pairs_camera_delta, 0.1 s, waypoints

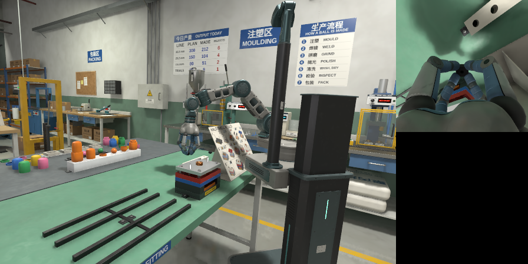R -56 108 1201, -8 99 7, 92 10 -38, 22, tips 0 -20 156, 21 0 157, 0 21 157, -20 0 156. Base. Camera 1207, 5 -99 -15

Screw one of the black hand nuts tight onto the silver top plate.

position x=+6 y=-8 z=-45 rotation rx=-0.1 ry=-9.4 rz=-1.5 grip=-14 thumb thumb_x=+0 thumb_y=+18 thumb_z=-10 index index_x=-28 index_y=+0 index_z=-17 middle middle_x=+0 middle_y=-30 middle_z=-19 ring ring_x=+28 ring_y=+0 ring_z=-17 | base forward=+0 left=+0 turn_left=+0.0
